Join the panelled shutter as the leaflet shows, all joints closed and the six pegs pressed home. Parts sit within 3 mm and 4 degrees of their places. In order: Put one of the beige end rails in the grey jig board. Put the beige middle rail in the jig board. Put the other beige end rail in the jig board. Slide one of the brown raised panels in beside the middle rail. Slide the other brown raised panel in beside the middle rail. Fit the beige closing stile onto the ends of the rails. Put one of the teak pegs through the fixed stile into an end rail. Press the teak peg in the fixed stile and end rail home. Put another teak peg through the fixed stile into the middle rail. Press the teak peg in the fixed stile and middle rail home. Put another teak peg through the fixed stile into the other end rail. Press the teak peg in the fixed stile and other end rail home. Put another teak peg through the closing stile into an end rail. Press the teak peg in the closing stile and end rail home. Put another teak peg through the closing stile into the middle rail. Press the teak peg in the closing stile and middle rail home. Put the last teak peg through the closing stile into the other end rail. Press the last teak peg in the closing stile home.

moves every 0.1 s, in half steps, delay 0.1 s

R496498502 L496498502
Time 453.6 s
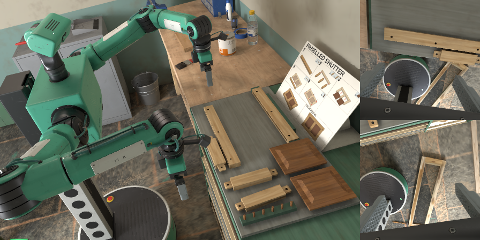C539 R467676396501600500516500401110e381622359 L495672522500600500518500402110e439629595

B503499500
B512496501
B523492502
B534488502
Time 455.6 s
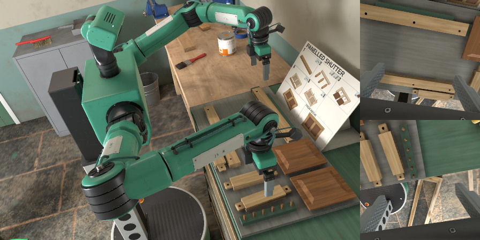C539 R523677391500600500519500402110e438622352 L548672517500600500520500402110e490629589

R494474502e502478500 L494474502e502480496
R494460502e504464500 L494460502e502466496
R496452502e506456502 L496450502e502458494
R498444502e504452504 L498444502e500454492
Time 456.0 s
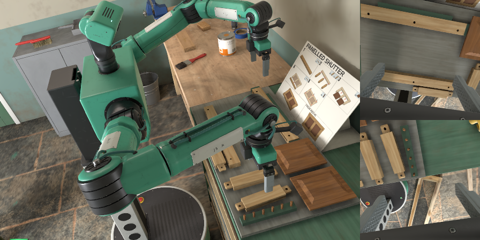C539 R523670391501600500519500402110e438618352 L548666517500600500520500402110e490625589

R498452500e504458502 L498454502e502460494
R496456500e504460500 L498458502e502462496
R496456502e504458500 L498456502e502462496
R496456502e506458502 L496458502e502460496
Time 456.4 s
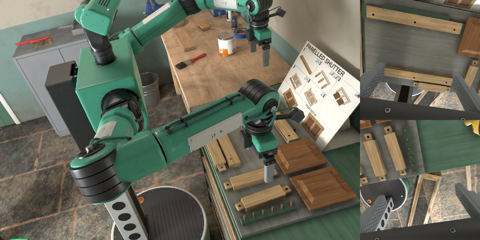C539 R523660391500600500519500402110e438608352 L548655517500600500520500402110e490615589

R496458502e506458502 L496460502e502462496
R496458502e506458502 L496458502e502462496
R498458502e506460500 L496458502e502462496
R498466502e506464500 L496466502e504466498
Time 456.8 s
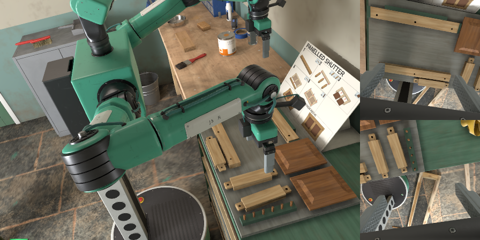C539 R523651391500600500519500402110e438599352 L548646517500600500520500402110e490606589

R496480502e506474500 L498480502e504478498
hold
hold
hold
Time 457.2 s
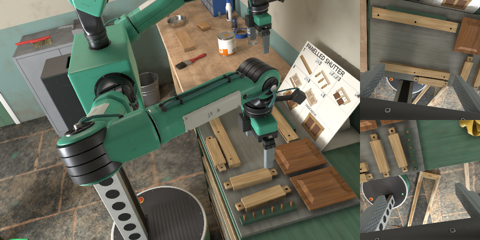C539 R523648391501600500519500402110e438593352 L548643517500600500520500402110e490601589

L496496502
hold
R496498500
R498506496500502498500
R500520490498504498500
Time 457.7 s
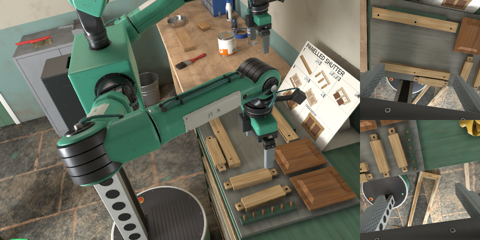C539 R523648391501600500519500402110e438594352 L548643517500600500520500402110e490601589

R500534484498506496500
R500548478498508494500
R502562476496510492500e494536484
R502576476496510492500e500544484
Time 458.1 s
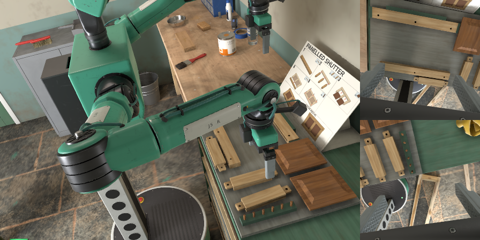C539 R524656387503600499515499401110e436598350 L548643517500600500520500402110e490601589

R502588482496508490500e500554482
R502596490496506490500e502560482
R502602502498504488500e506564484
R502602516498500488500e512566486
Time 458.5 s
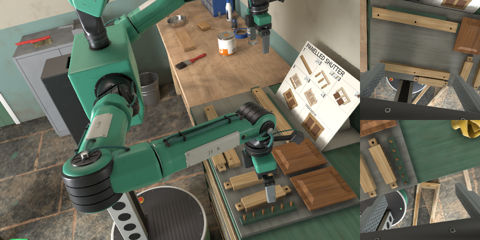C539 R525675383510599496508495400110e435608346 L548643517500600500520500402110e490601589

R502600530500496488500e516570488
R502596542502494486500e518568492
R501588554502492486500e522560496
R499580564504488486500e528556500
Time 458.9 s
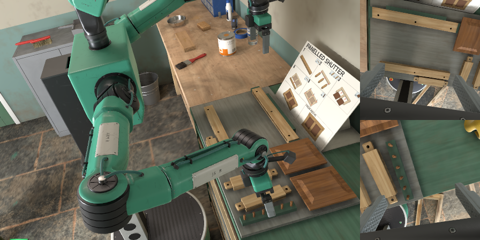C539 R526698388519598497509495401110e438622344 L548643517500600500520500402110e490601589

R497568570506486488500e528550500
R497554570506486488500e528542504
R493546566506486490500
R493536558506488492500
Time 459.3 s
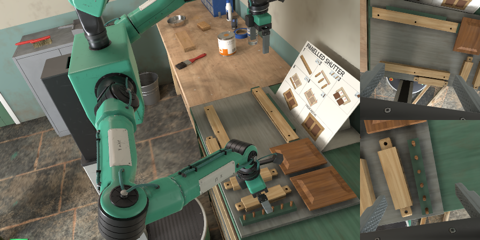C539 R527714403528596502519497402110e443632344 L548643517500600500520500402110e490601589

R493526548506490494500
R492516536506492494500
R494508522
R496502510
